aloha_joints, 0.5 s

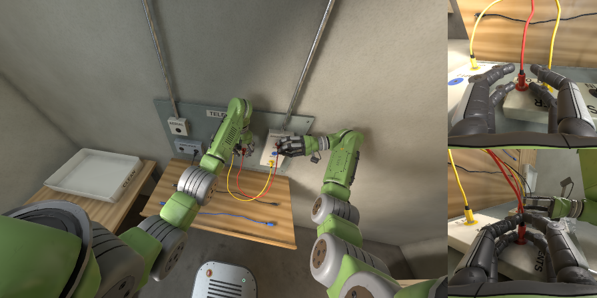R joints 22 35 18 55 139 -154 -21, 598 -170 323, 2 93 -38, -11 38 92, 0, tips 18 -5 146, 18 5 146, -18 9 146, -18 -14 145. L joints -18 26 53 35 133 140 54, 602 -6 266, 5 -14 -99, 5 99 -14, 24, tips 18 20 146, 18 -20 146, -18 -20 146, -18 20 147. Torso joints 833. Base. Head 9 48. Camera 107 11 829, 66 11 -74, 16 -99 0
[-0.316, 0.451, 0.925, 0.619, 2.321, 2.451, 0.940, 0.19, 0.018, 0.020, 0.146, 0.018, -0.020, 0.146, -0.018, -0.020, 0.146, -0.018, 0.020, 0.147, 0.377, 0.616, 0.307, 0.956, 2.425, -2.695, -0.367, 0.00, 0.018, -0.005, 0.146, 0.018, 0.005, 0.146, -0.018, 0.009, 0.146, -0.018, -0.014, 0.145, 0.833, 0.000, 0.000, 0.000, 0.159, 0.839]

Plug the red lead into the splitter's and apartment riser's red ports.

[-0.247, 0.023, 1.273, 0.854, 2.185, 2.563, 0.827, 0.19, 0.018, 0.020, 0.146, 0.018, -0.020, 0.146, -0.018, -0.020, 0.146, -0.018, 0.020, 0.146, 0.373, 0.624, 0.309, 0.941, 2.449, -2.724, -0.367, 0.23, 0.018, -0.021, 0.147, 0.018, 0.024, 0.147, -0.018, 0.022, 0.147, -0.018, -0.022, 0.147, 0.833, 0.000, 0.000, 0.000, 0.161, 0.837]
